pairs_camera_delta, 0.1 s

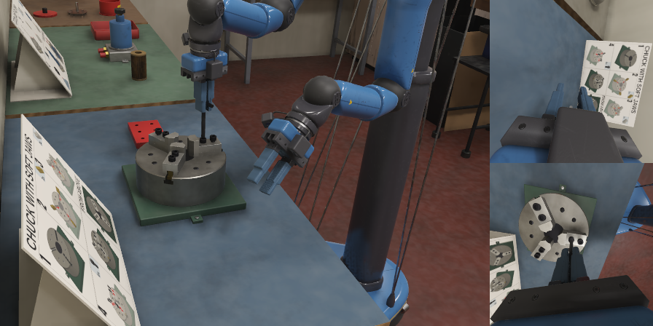R -95 -134 1180, -6 87 49, 75 -28 60, 7. L 32 38 1003, -56 80 -20, -62 -57 -54, 30. Base. Camera 685, 6 -87 -49

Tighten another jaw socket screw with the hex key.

R: position x=+0 y=+0 z=+0 rotation rx=+1.2 ry=-23.6 rz=-13.1 grip=-7 | L: position x=+0 y=+0 z=+0 | base forward=+0 left=+0 turn_left=+0.0
